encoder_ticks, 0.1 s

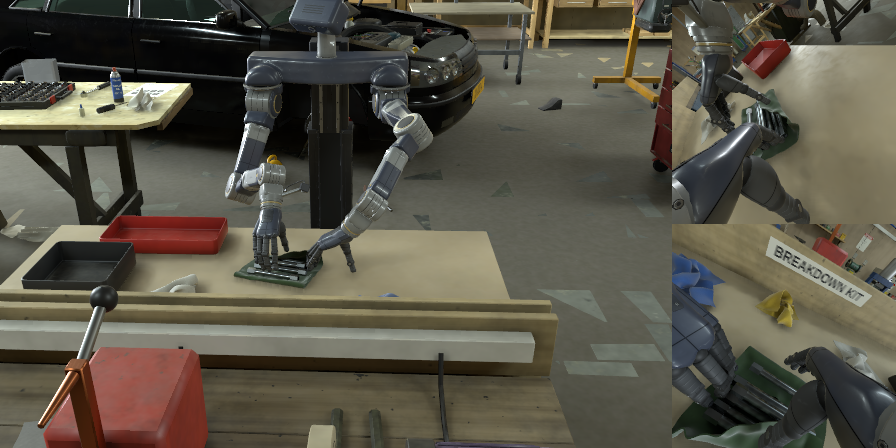R joints 17 38 -41 85 9 -77 42, 601 -104 871, 6 18 -98, 98 -19 2, 96, tips 15 -12 123, 21 106 124, 4 106 126, -13 107 122, -28 104 102. L joints 8 85 -123 34 -24 67 84, 591 45 839, 0 0 -100, 21 98 0, 96, tips 15 12 123, 21 -102 126, 4 -107 125, -13 -107 122, -28 -105 102. Torso joints 559. Base. Camera 2231 146 1744, -90 -5 -43, -5 100 -1
2237,2481,1580,3020,2153,1167,2527,96,15,-12,123,21,106,124,4,106,126,-13,107,122,-28,104,102,2144,3021,646,2430,1779,2809,2999,96,15,12,123,21,-102,126,4,-107,125,-13,-107,122,-28,-105,102,559,0,0,2048

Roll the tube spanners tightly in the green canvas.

2230,2479,1575,3016,2138,1162,2536,96,15,-13,123,22,106,124,4,107,126,-13,107,121,-28,104,102,2144,3020,646,2430,1779,2809,2999,96,16,12,122,21,-106,124,4,-107,125,-13,-107,122,-28,-105,103,559,0,0,2048
